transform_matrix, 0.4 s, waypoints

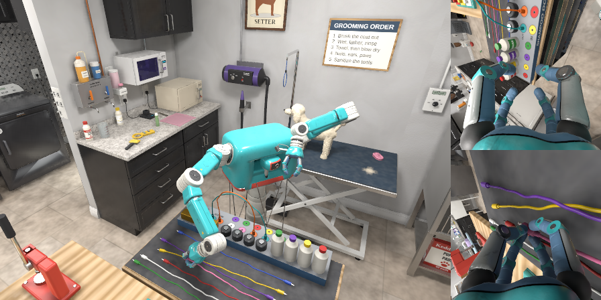R 408 -582 953, -52 -42 -74, 85 -24 -47, 8, tips 0 -6 122, 16 0 123, 0 16 122, -6 0 123. L 350 -32 1209, 43 -42 -80, -90 -9 -44, 44, tips 0 29 123, 29 0 123, 0 -29 123, -29 0 123. Base. Camera 1200 -736 1923, -80 34 -48, 40 92 -1
right matrix: -0.018 0.852 -0.523 0.408 0.878 -0.237 -0.416 -0.582 -0.479 -0.466 -0.744 0.953; gripper: 0.008; thumb: 0.000 -0.006 0.122; index: 0.016 0.000 0.123; middle: 0.000 0.016 0.122; ring: -0.006 0.000 0.123
left matrix: -0.115 -0.895 0.430 0.350 -0.902 -0.087 -0.423 -0.032 0.417 -0.437 -0.797 1.209; gripper: 0.044; thumb: 0.000 0.029 0.123; index: 0.029 0.000 0.123; middle: 0.000 -0.029 0.123; ring: -0.029 0.000 0.123
base: 0.000 0.000 0.000

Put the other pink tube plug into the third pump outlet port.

right matrix: -0.074 0.977 -0.202 0.446 0.706 -0.091 -0.702 -0.539 -0.704 -0.195 -0.683 1.061; gripper: 0.000; thumb: 0.000 0.002 0.117; index: 0.003 0.000 0.117; middle: 0.000 0.004 0.116; ring: 0.010 0.000 0.114
left matrix: -0.115 -0.895 0.430 0.350 -0.902 -0.088 -0.423 -0.032 0.417 -0.437 -0.797 1.209; index: 0.028 0.000 0.123; ring: -0.028 0.000 0.123
